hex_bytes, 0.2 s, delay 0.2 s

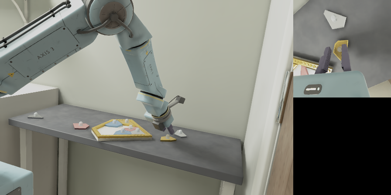R 115 288 825, 44 76 48, 73 0 -68, 28. Camera 329, 2 20 98, 100 -9 0

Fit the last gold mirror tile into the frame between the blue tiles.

7DC7EA82C8008008009AD
